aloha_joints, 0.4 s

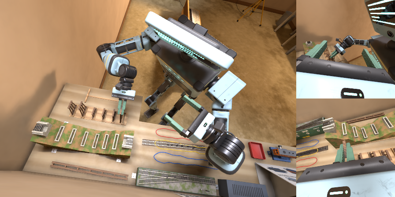R joints 98 34 -59 126 -134 74 42, 530 -33 157, 62 52 -58, 64 -77 0, 7. L joints 87 40 -5 118 -60 71 -18, 421 163 392, 8 -99 -7, -99 -7 -8, 110. Torso joints 328. Base. Camera 694 195 837, -42 -25 -87, -72 68 15
[1.520, 0.704, -0.085, 2.064, -1.051, 1.247, -0.315, 1.00, 1.715, 0.595, -1.023, 2.206, -2.331, 1.298, 0.734, 0.07, 0.328, 0.000, 0.000, 0.000]

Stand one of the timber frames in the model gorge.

[1.520, 0.703, -0.085, 2.063, -1.051, 1.247, -0.316, 1.00, 1.803, 0.576, -0.962, 1.968, -2.175, 1.237, 0.540, 0.00, 0.328, 0.000, 0.000, 0.000]
